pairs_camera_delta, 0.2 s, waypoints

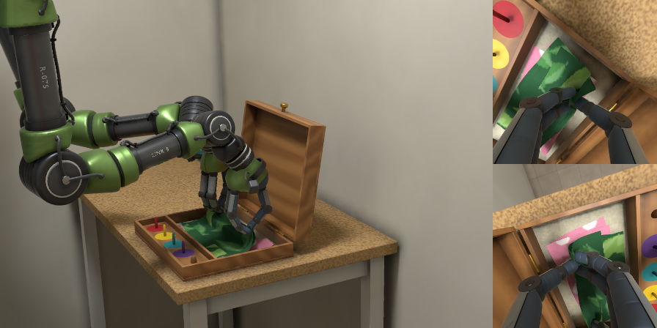R 5 135 1727, 3 96 28, -96 10 -25, 0, tips 0 -4 141, 12 7 144, -12 7 145. L -64 97 1867, 2 96 28, 57 -25 79, 0, tips 0 4 141, 12 -7 144, -12 -9 145. Base. Camera 674, -4 -96 -28

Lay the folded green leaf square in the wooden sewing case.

R: position x=+20 y=+21 z=+16 rotation rx=+0.1 ry=+0.1 rz=-0.3 thumb thumb_x=+0 thumb_y=+13 thumb_z=-7 index index_x=+0 index_y=-12 index_z=-5 middle middle_x=+0 middle_y=-12 middle_z=-6 | L: position x=+20 y=+20 z=+17 rotation rx=+0.1 ry=+0.0 rz=-0.3 thumb thumb_x=+0 thumb_y=-12 thumb_z=-6 index index_x=+0 index_y=+11 index_z=-5 middle middle_x=+0 middle_y=+14 middle_z=-6 | base forward=+0 left=+0 turn_left=+0.0
